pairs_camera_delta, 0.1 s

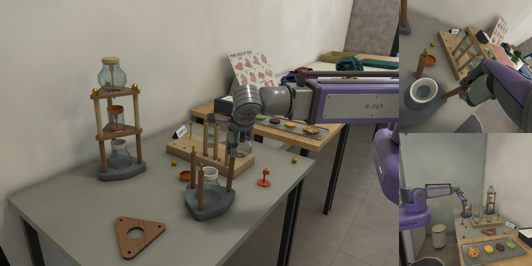R 101 60 928, -2 91 41, 2 -41 91, 9, tips 15 35 121, 23 58 122, 6 60 122, -8 29 64, -17 31 56. Base. Camera 587, 2 -92 -40

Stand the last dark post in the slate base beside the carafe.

position x=-5 y=+2 z=-3 rotation rx=-0.2 ry=+0.0 rz=-0.1 grip=-9 thumb thumb_x=+0 thumb_y=+9 thumb_z=-3 index index_x=-1 index_y=-2 index_z=-1 middle middle_x=+0 middle_y=-8 middle_z=-4 ring ring_x=+0 ring_y=+0 ring_z=-1 little little_x=+0 little_y=+0 little_z=+1 | base forward=+0 left=+0 turn_left=+0.0
